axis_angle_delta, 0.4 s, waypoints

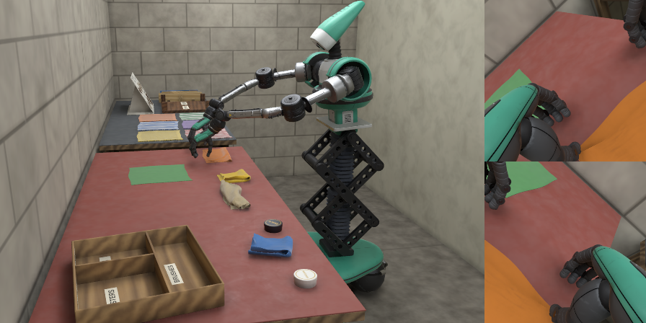R 679 -150 42, -2 8 -100, 97 24 0, 40, tips 15 20 124, 21 76 125, 4 75 125, -12 75 122, -27 78 110. L 683 45 40, -1 -8 -100, -97 23 -1, 39, tips 15 -21 124, 21 -75 125, 4 -75 125, -13 -76 122, -28 -78 110. Base. Camera 852 2248 641, -16 -95 -28, -99 16 0

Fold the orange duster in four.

right position: 0.0 -0.9 3.2; rotation: 0.57 -0.69 0.44 0.4; gripper: 4.0; thumb: 0.0 0.0 0.0; index: 0.0 -0.1 0.0; middle: 0.0 -0.1 0.0; ring: 0.0 -0.1 0.0; little: 0.0 0.0 0.0
left position: 0.1 0.8 2.8; rotation: 0.14 -0.05 -0.99 2.0; gripper: 3.9; thumb: 0.0 0.2 0.0; index: 0.0 0.2 0.0; middle: 0.0 0.2 0.0; ring: 0.0 0.0 0.0; little: 0.0 0.1 0.0
base: 0.0 0.0 0.0
